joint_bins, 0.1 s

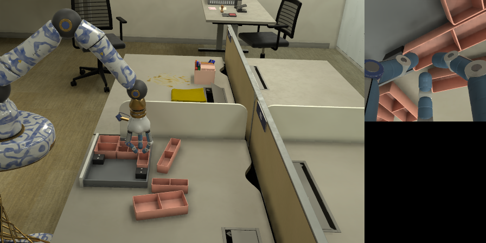R joints -18 45 -10 98 15 37 -36, 546 101 843, 3 4 -100, 82 57 4, 21, tips 0 -18 147, 16 9 147, -16 9 147. Torso joints 553. Base. Camera 740 -1261 1664, -2 89 -45, 100 4 4

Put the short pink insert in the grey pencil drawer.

125 130 120 124 134 130 150 37 128 128 128 128 128 128 128 128 128 128 128 128 128
